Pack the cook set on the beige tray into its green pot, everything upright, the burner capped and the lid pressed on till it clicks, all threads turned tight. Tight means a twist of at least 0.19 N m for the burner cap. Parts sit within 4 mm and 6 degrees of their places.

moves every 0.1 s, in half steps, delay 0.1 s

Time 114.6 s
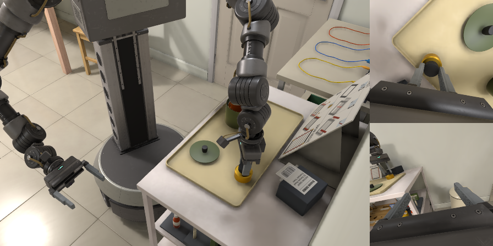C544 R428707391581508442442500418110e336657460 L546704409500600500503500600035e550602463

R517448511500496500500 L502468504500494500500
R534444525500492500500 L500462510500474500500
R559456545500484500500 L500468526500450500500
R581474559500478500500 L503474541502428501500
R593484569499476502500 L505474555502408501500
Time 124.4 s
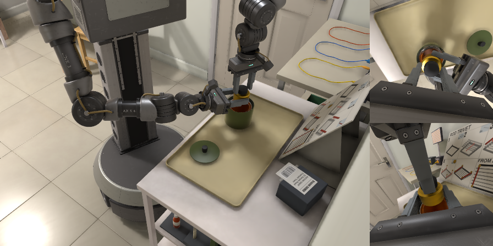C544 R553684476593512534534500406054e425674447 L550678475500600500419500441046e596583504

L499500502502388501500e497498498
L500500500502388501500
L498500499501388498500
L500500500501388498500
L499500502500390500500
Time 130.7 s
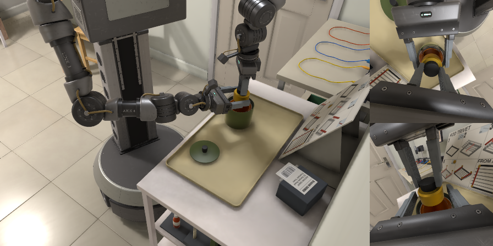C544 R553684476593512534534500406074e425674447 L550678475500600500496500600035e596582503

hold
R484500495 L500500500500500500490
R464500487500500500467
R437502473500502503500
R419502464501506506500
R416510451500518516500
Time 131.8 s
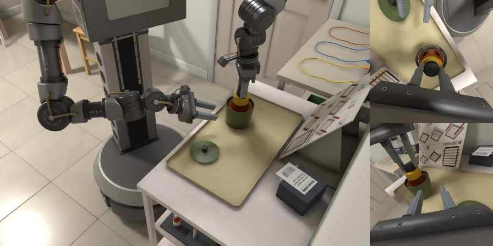C544 R524690455592540501498506400041e396676446 L550684475500600500496500600035e596586502

R433530436501544537500 L500572500
R436528436501544537500e487514523 L502576501
R448528443499538533500 L502566501
R465530454500530526500 L500548500
R489528466499520517500 L500530500
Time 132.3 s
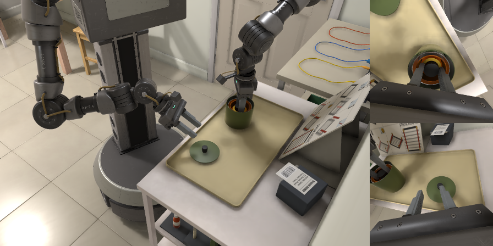C544 R509698441573563474465502407041e393678450 L551700475500600501496499600035e595599501

R506526477 L498520499499500502510
R513518487500504503500 L500510500500500500506
R511512493 L500504500500500500500
R507506498
hold
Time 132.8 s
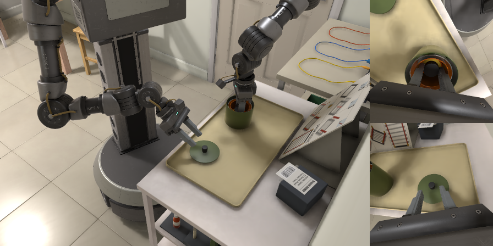C544 R511702438569566470460500408041e396679451 L550703475500600500496500600035e595601501

hold
hold
hold
hold
hold
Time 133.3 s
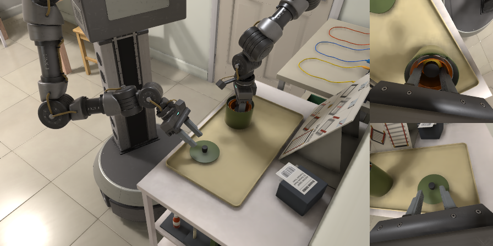C544 R511702438569566470460500408041e397679451 L550703475500600500496500600041e595601501

hold
R512510494 L500482500
R523522490 L502460501
R528526487 L504440501498498499500e505452504
R527526488499500502500 L509432502496496499540e508440512
R523520490 L531438509487488494540e523450541
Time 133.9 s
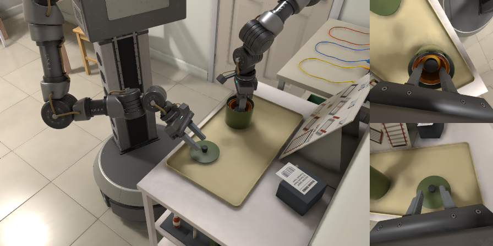C544 R516706436569566470460500408041e401679450 L551695475500600499496501600041e596593503

R515514494500500500460 L559452516477476490540
R507506498 L585462524467466484540
L603464528459460480528
R500500500 L613462531456456478500
L616460531456454478500
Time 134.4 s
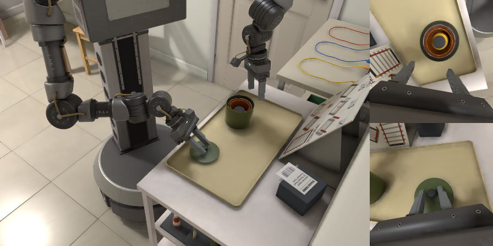C544 R518709435569566470460500408019e403679450 L570683480515596476472528592086e606588530

L613460531456454478500
R500500500 L610462532456458478500e504516649
L600466531462462480500
L583470528468468482500
L561476520477476487500
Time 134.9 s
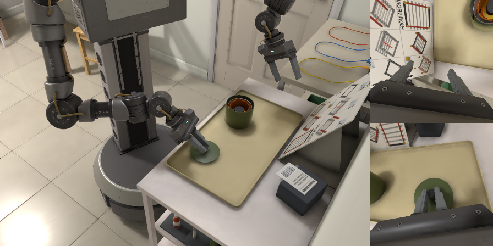C544 R518709435569566470460500408018e403679450 L597674487543578455451563561086e607592564

L543484514483484492500
L523490506489490494500
L515494504
L506496499497498498500
hold
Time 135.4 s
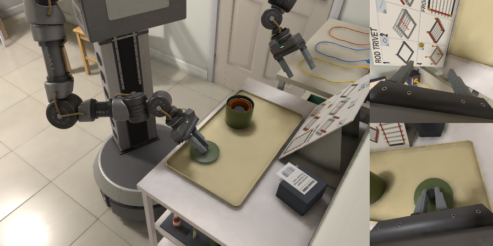C544 R518709435569566470460500408018e403679450 L605670490553570452449572548086e605594574

hold
hold
R503482502500498500500
R507464508500496500500
R523442526500488500500e525500504
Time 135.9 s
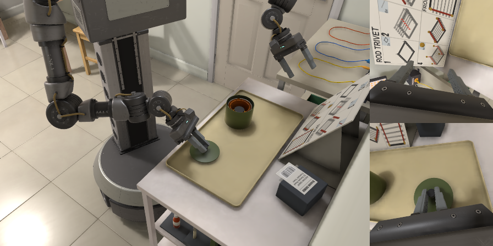C544 R519707435569566471461500408018e404679450 L605670490554569452450572547086e605594574

R538432546500478500500e543502516
R551424564500470500500e567504528
R560424573500466500500e587502541
R565434580500462500500e602494545
R568448585500462500500e604486542
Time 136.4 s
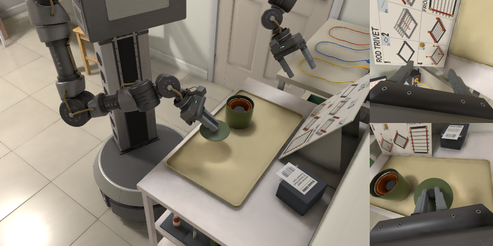C544 R530689448574566486482500402018e421679457 L605670490554569452450572547086e605594574

R565470585500464500500e589480530
R562488580500468500500e570476505
R547498560500476500500e546476481
R530500539500484500500e531480481
R517500524
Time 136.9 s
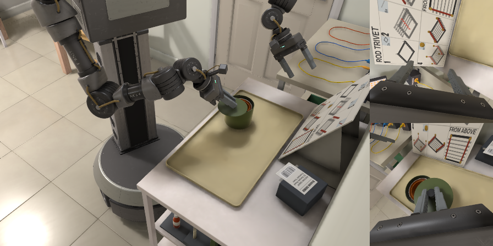C544 R545684467575566505508499400018e437673458 L605671490554569452450572547086e605594574

R510500516500494500500
hold
hold
hold
R510502510e506494489
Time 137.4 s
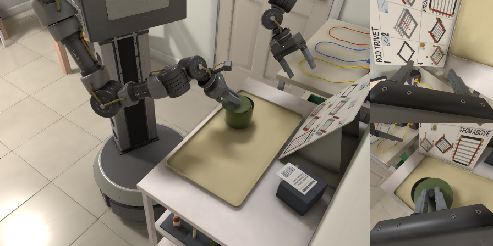C544 R547684469574566508512500401018e438673458 L605670490554569452450572547086e605594574

R518504522e512488482
R523508529e513490487
R520512526
R513518518
R505520507
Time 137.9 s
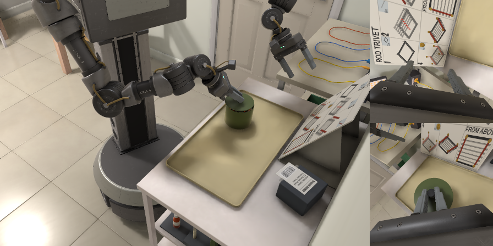C544 R551686475574566508512499401018e441671456 L605670490554569452450572547086e605594574

R500522500
R500522500
R498522499
R498524499
R498526499500500503500
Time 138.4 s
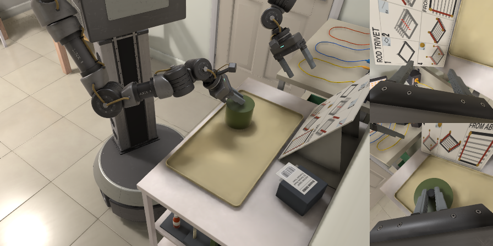C544 R552689475575565508511500401018e439671455 L605670490554569452450572547086e605594574

hold
L503502500
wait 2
R498520499
R498514499
R498510499
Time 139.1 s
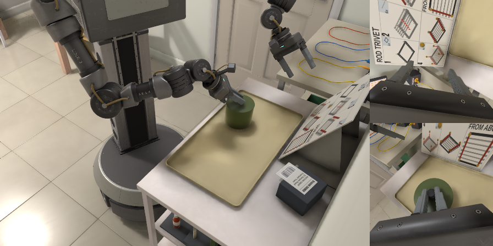C544 R552689475576564509511500401018e439671454 L605670490554569452450572547086e605595574

R498508499
R498506499
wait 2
R498504499
R498502499
R498500499
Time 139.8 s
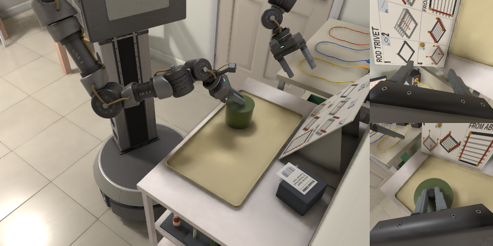C544 R552689475575565509511500401018e439671455 L605670490554569452450572547086e605595574

hold
hold
R498500499500500503532
hold
hold
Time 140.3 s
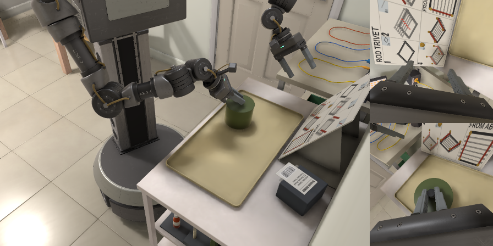C544 R552689475575566509512500401019e440671455 L605670490554569452450572547086e605594574

hold
hold
hold
R500498500
R494488501
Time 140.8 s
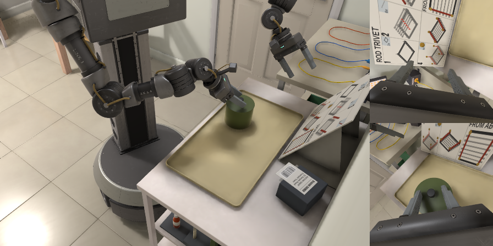C544 R552689475574567509512500401050e440671455 L605670490554569452450572547086e605594574

R488472498e500504510
R479454494500502500500e503500505
R473438486500504500540e512488489
R466432465500506500540e519482479
R462436444500510500540e520474462
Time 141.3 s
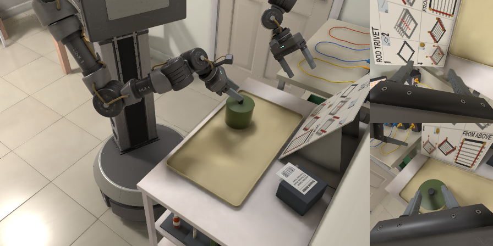C544 R546677472575566507509500400061e442669454 L605670490554569452450572547086e605594574

R459442429500514500539e515458427
R460446425500514500500e507438395
R465454431500512500500e499430389
R472464442500510503500e496430399
R481476459500508503500e495444427
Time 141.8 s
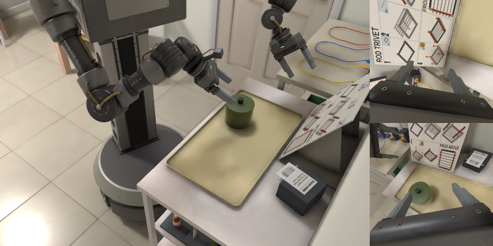C544 R537665455575566499498500400100e443656432 L605670490554569452450572547086e605595574

R487484474500506500500e492464455
R493492489
hold
hold
hold
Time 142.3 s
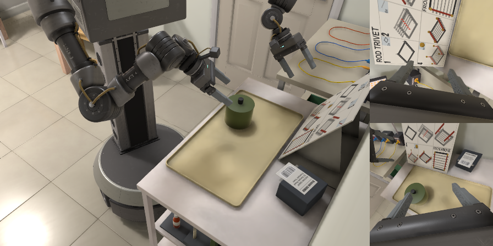C544 R535662452575566497495500400100e442651426 L605670490554569452450572547086e605594574

hold
hold
R498500499
hold
hold
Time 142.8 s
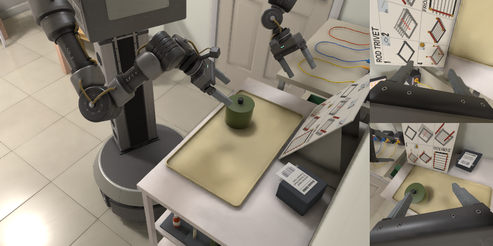C544 R535662452575566497496500400100e441651426 L605670490554569452450572547086e605594574

hold
hold
hold
hold
hold
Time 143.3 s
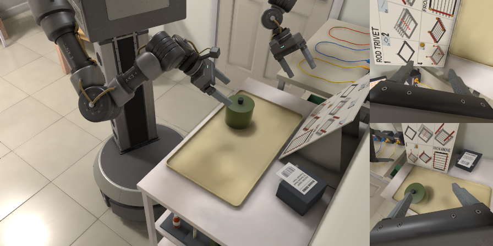C544 R535662452575566497496500400100e441651426 L605670490554569452450572547086e605594574

done
